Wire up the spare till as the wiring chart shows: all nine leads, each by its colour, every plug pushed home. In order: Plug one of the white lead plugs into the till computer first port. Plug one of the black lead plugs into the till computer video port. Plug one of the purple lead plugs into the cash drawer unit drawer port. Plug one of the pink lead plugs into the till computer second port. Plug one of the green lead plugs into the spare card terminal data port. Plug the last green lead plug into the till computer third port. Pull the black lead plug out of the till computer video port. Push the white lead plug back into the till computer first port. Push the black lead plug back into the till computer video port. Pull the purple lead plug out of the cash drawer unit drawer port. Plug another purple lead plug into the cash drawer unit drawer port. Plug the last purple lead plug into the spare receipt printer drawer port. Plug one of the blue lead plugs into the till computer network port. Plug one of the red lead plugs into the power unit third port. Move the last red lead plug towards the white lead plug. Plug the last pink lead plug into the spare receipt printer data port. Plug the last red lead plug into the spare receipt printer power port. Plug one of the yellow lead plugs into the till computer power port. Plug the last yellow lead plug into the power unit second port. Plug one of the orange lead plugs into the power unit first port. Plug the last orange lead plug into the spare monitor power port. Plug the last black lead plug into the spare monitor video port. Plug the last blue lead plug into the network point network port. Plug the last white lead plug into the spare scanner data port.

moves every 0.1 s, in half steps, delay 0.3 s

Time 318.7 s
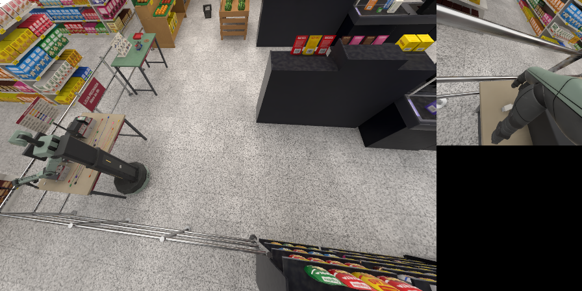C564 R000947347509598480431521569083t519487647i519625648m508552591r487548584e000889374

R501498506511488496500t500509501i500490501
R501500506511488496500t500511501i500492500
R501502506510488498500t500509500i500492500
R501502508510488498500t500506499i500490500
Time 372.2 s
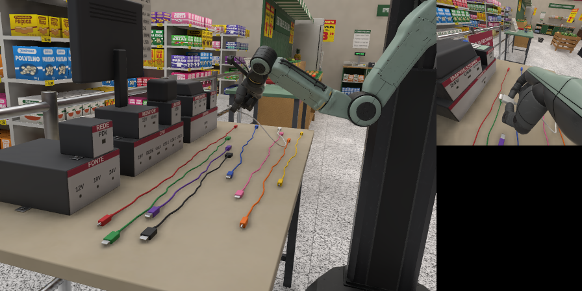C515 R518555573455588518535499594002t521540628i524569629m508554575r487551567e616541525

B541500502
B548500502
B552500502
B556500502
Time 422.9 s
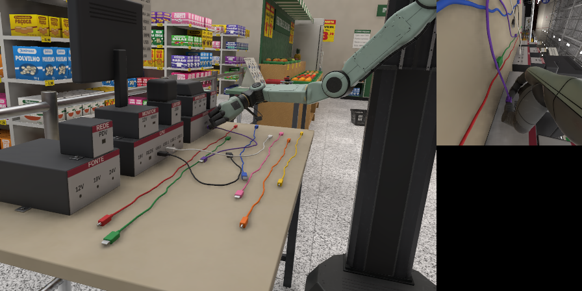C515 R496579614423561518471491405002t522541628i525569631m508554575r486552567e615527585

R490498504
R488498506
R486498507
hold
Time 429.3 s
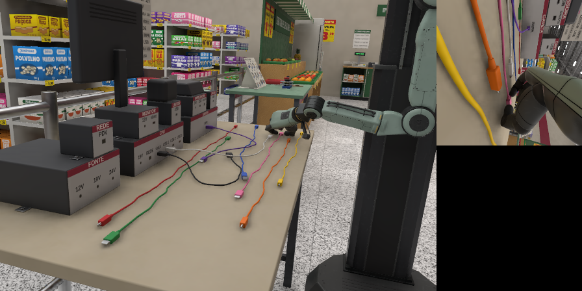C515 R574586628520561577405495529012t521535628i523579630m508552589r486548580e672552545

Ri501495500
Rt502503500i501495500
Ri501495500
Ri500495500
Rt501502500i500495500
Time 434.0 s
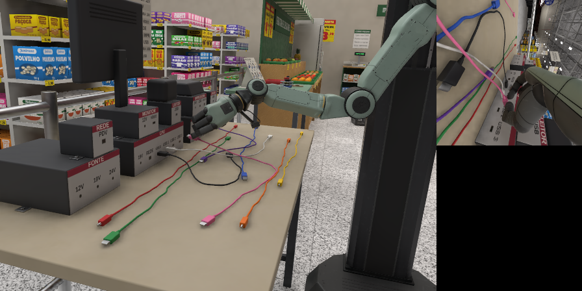C515 R482570534421558519472493404001t522542628i525570632m508554575r486552567e619539549

Rt503517491i504482488
Rt503512494i503486491m500500499r500501499
Rt502509496i502489493
hold
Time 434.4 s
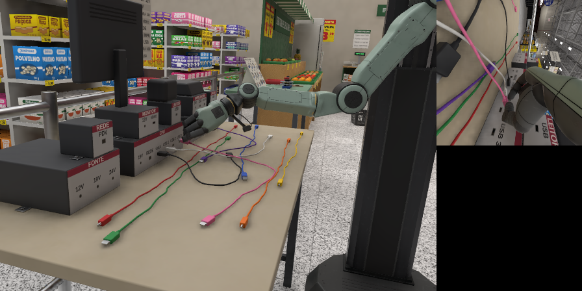C515 R477573534421558519472493404001t522542629i524570632m508554575r486552567e614536549

R500500502m500500501r500499501
hold
hold
R498502500
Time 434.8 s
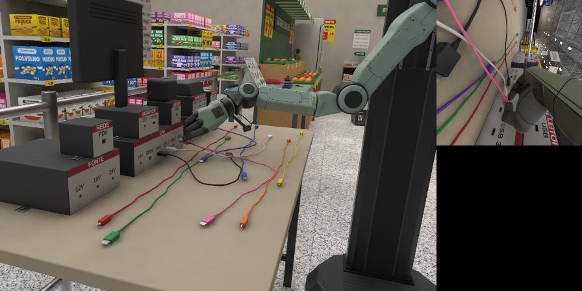C515 R477573534421558519472493404002t522541629i524569631m508554574r486553566e614536549

R496510500498500500500
R494520502494500502500
R492522504494500502500
R492520504496500502500
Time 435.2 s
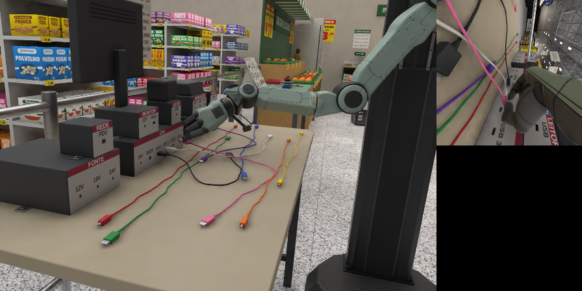C515 R477573534421558519472493404002t522541629i524569631m508554575r486552567e613535549

R490514502
R490510502498500500500
R490504502
R492502504
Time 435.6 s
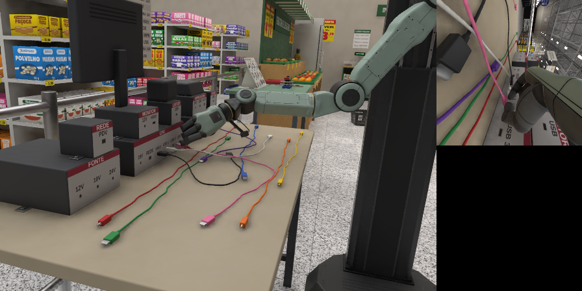C515 R475578535420558516472489405002t522541629i524569631m508554575r486552567e611534550

R492500502
R492498502
R492498502
R490498502t501513493i502488494
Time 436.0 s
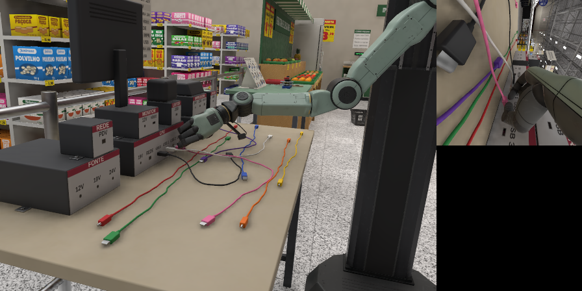C515 R473579535420558516472488405002t522541629i524569631m508554575r486552567e609532551

Rt501515492i503486493
Rt501512494i502490496
R502500500t499497503i499503504m499498514r500497513
Rt499500503i499501504
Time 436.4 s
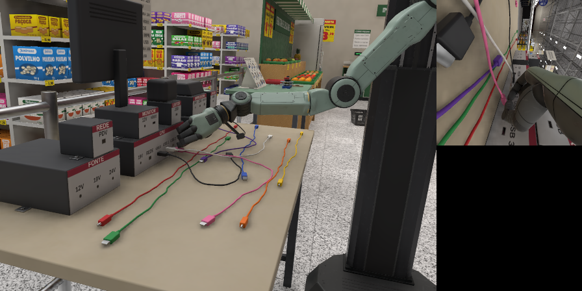C515 R471579536420558516472488405000t523547626i526562627m508554575r486552567e607531551

Rt500502502r500498510
Rt500501500i500499500
Rt501510494i502490494m500500499r500500498
Rt501512493i502488493m501500496r500500496
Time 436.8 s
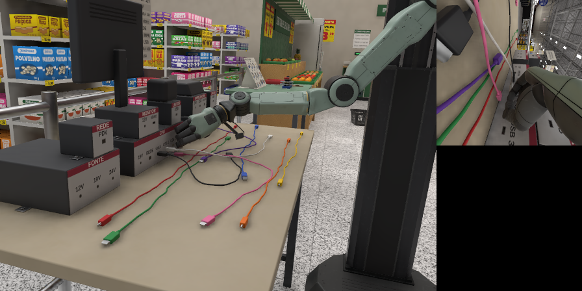C515 R471579536420558516472488405000t522546628i525563630m508552586r487549577e607530551

Rt501507497i501494497
Rt500501499i499499500m500500496r500500496
Ri498500500m500500496r500500497
R506496500i500500499
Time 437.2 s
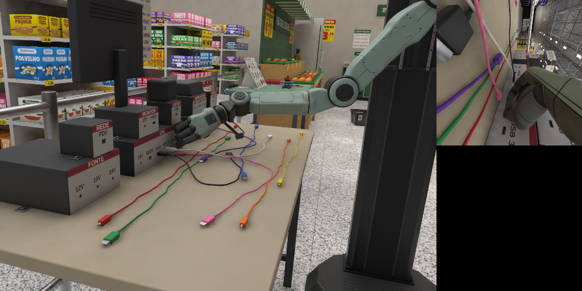C515 R471579536420558516472488405000t522548628i527561630m508552587r486549578e607531551

R526480501500498498500t500497500i499505500m500500501r500500501
R548466504500494494500t500490501i498512501m500500505r500500504
R560458505500494492500t500486500i498516500m500500507r500500506
R570452507500494492500t500489500
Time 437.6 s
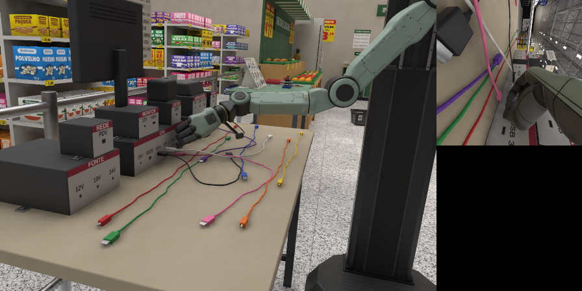C515 R471579536420558516472488405000t522547628i526562630m508552582r487549573e607531551

R576450507500492490500
R578450507500490490500
R580448507500490490500
R580448507499492488500
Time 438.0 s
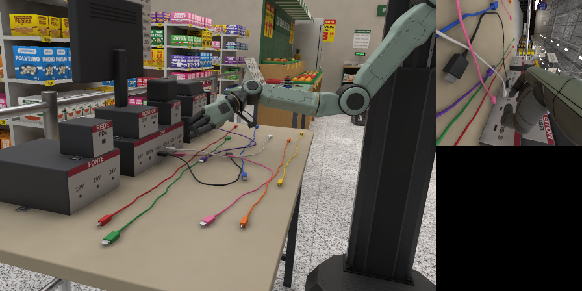C515 R484570537423562512476489404011t522535628i524578630m508552589r486548579e618538552

R570454505500492490500
R538476502t501501500i500499500
R510494500
R498500500500500498500
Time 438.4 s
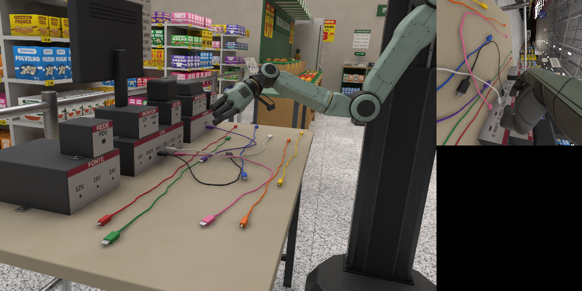C515 R503558538427568507482490402014t522533628i524580630m508552589r486549579e628543553

hold
B502500500
B510500501
B523500501
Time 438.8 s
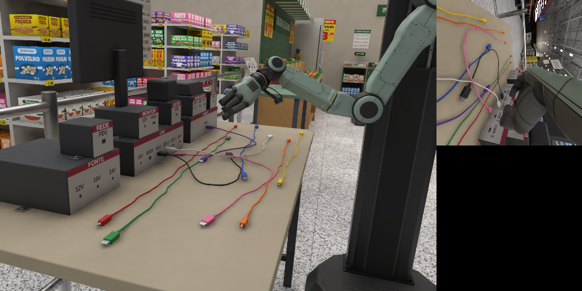C515 R508555538428569506483491402012t523534628i524579630m508552589r486549579e630544553

B536500502
B544500503
B547500503
B544500503
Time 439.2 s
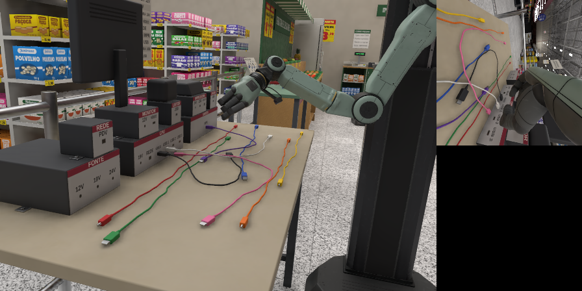C515 R507555534428569505484490402012t523534628i524579630m508552589r486549579e628544548

B535500503
B523500502
R502498504500500500500
hold
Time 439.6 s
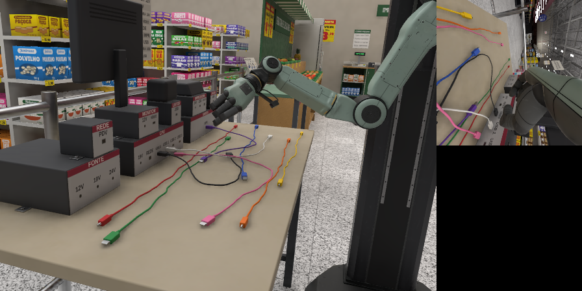C515 R500556513428570505484491402012t523534628i524579630m508552589r486549579e622544529

hold
hold
hold
hold
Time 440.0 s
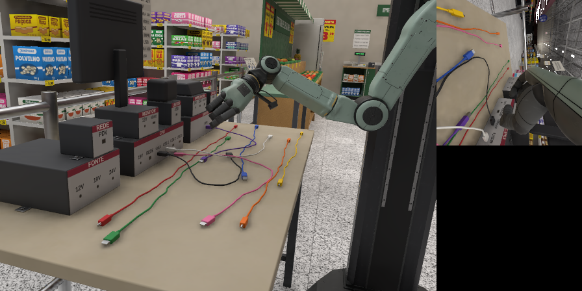C515 R499555507428570505485491402012t523534628i524579630m508552589r486549579e621544523

hold
hold
hold
hold
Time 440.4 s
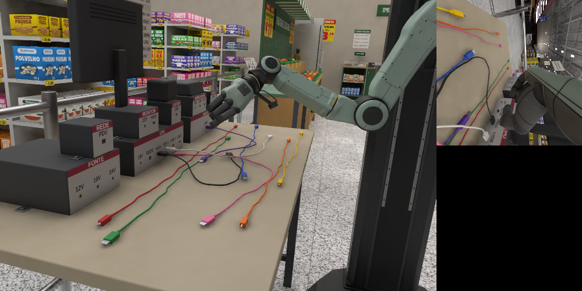C515 R499555507428570505485491402012t523534628i524579630m508552589r486549579e621544523

R473520525500496494500
R446540554502492490500
R437546563502492490500
R442544556500492490500
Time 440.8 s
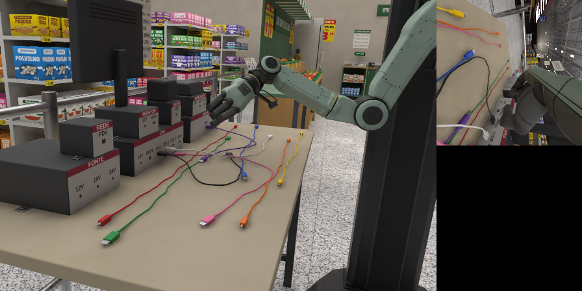C515 R499555507428570505485491402012t523534628i524579630m508552589r486549579e621544523

R452538550500492490500
R460532544502494492500
R460530540502496492500
R461530536502496494500
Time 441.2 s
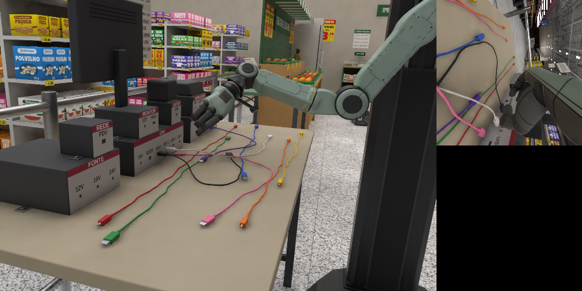C515 R486565519434575501490493401012t523534628i524579630m508552589r486549579e606536530

R467528533502496496500
R473526527502498496500
R485514517
R496504506
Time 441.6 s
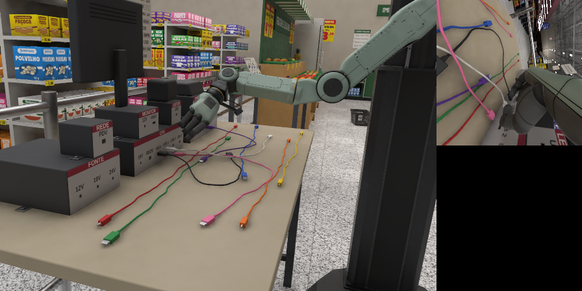C515 R477573528438579498494494400012t523534628i524579630m508552589r486549579e593524536

hold
hold
R500500500
hold
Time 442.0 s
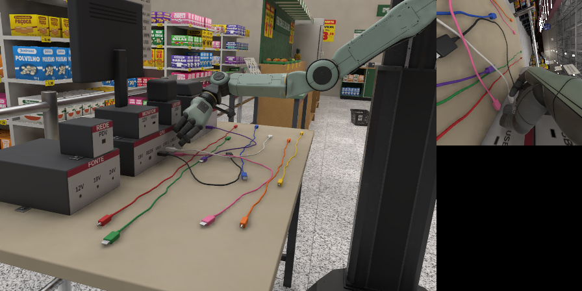C515 R473577532440580498495494400012t523534628i524579630m508552589r486549579e586517539

R496512502501500512500
R492528502501500526500
R496538502501498532500
R498538502501500532500
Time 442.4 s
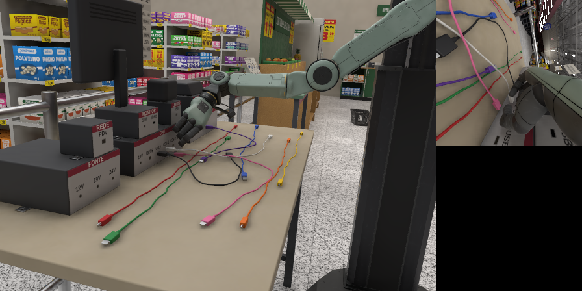C515 R473577532439579498495494400012t523534628i524579630m508552589r486549579e586517539

R500536502501500522500
R500530500502500510500
R500520500
Ri500499501
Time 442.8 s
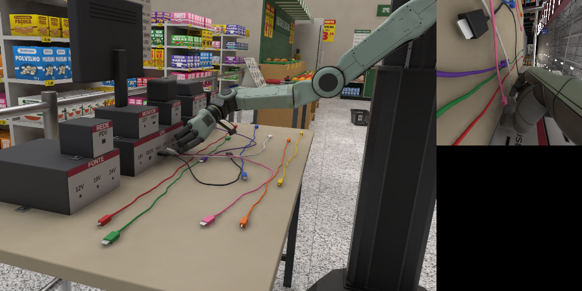C515 R472584532423564498497494400013t523534628i523579630m508552589r486549579e591522539

hold
Rt501498502
Rt502498502
Rt502499501i500498500
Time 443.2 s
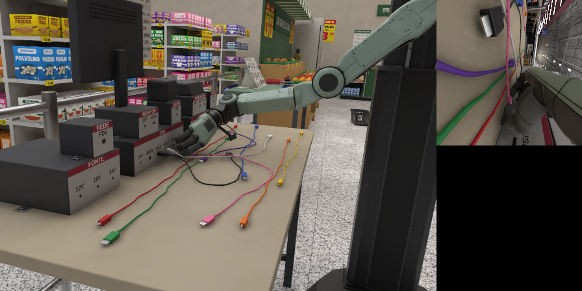C515 R471586533421562499497495400011t521535628i523579630m508552589r486549579e592522539

Rt501503501i500495500
Rt501504501i501494500
R500508498
Ri501494499
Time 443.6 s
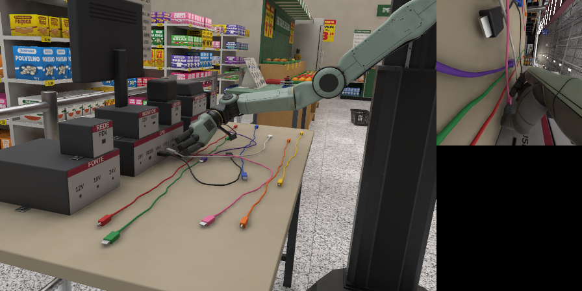C515 R471586533421562499497495400011t521535628i523578631m508552589r486549579e592522539

Rt501502500i501494500
hold
Rt501503498i501494497m500500499r500500499
R500510500500500500500t502513493i503486492m500500497r500500497
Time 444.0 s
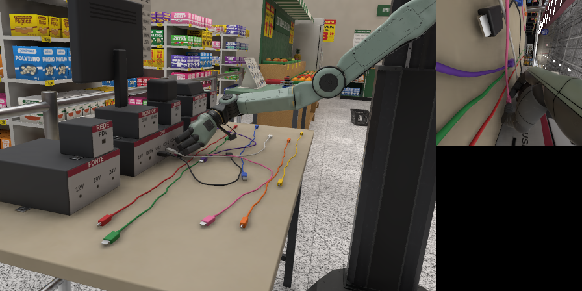C515 R471586532421562499497495400005t521539629i524573631m508552589r486549579e592522539

Rt503520489i504479487m500500496r500500496
Rt503520490i504479488m500500496
Rm500500496r500500497
Rm500500496r500500497
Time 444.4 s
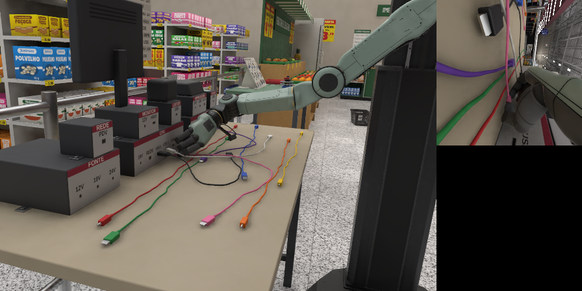C515 R471586532421561499497494400003t522540628i524571630m508552587r486549578e591522539

Rm500500496r500500497
R502510500m500500496r500501497
R504496500500502498500i503478487m500500496r500501497
R506480498500506500500
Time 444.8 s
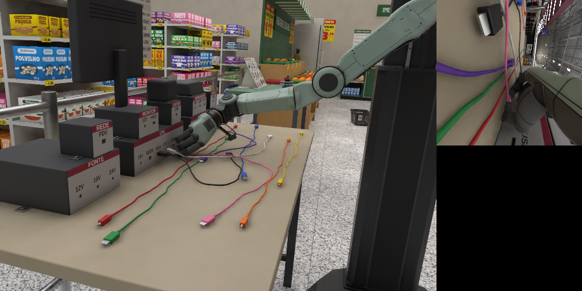C515 R471586532421561499497494400002t522541628i525571631m508552582r487549573e591522539

R510462496500510502500i503479487m500501497r500501497
R516456495500514502500t502516492i502482490r500501497
R520458495500516504500t502514494i502485492m500501498
R526460495500518504500t502516492i502483490m500501499r500502498
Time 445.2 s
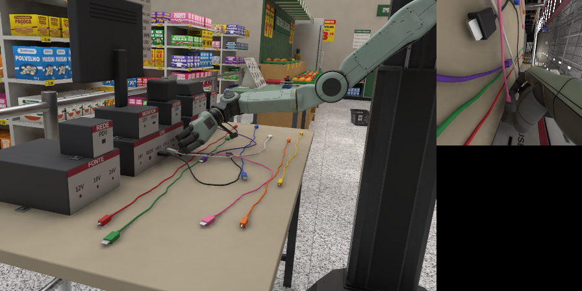C515 R472583532421561501494494400002t522540628i525571631m508552578r486550570e594525538

R536460496498520504500t502518491i501481489
R528470501498520504500t503520489i502479487r500501500
R500496506500514502500t504521489i504478486
R482512509500506502500
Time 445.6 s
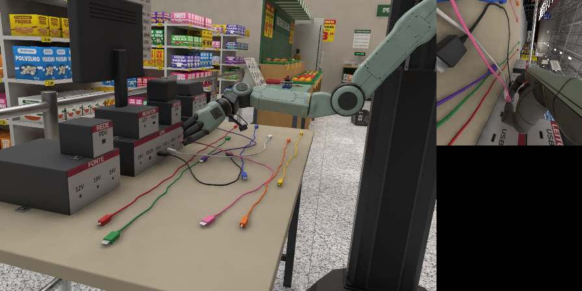C515 R477573532421560512481494402003t521540628i525570631m508554575r486552567e606535533

R484512507t503516492i503482489
Rt503513493i503485491r500500499
Rt502510496i502488494
hold
